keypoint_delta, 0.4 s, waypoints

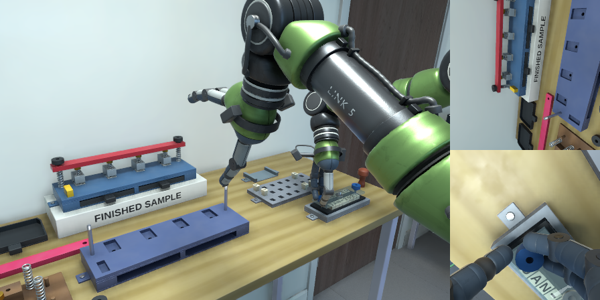R 254 418 819, 0 100 0, -3 0 100, 17, tips 0 -19 145, 12 7 143, -12 22 146. L -17 181 570, -48 55 68, 31 83 -45, 126, tips 0 75 145, 12 -74 147, -12 -74 147. Base. Camera 471, 1 34 94, 100 -2 0

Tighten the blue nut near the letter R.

R505501502501500466500500533t500488501i500527504m500512500 L502499501500501499500501499 B500500500
